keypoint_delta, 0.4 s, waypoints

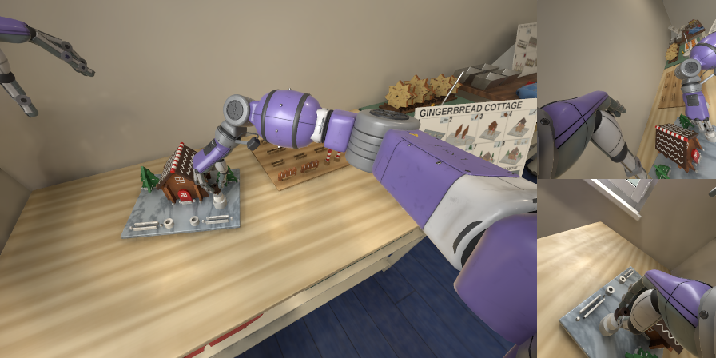R -151 409 377, 0 100 0, -93 0 -36, 11, tips 16 33 124, 24 59 125, 7 59 125, -10 43 56. L -376 137 364, 11 97 24, -40 26 -88, 96, tips 15 12 123, 21 -106 124, 4 -106 125, -13 -107 122. Base. Camera 511, 0 71 70, 100 0 0

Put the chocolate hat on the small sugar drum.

R501507501490500496510500504t501511497i499494498m500495498r500500500 L500500500
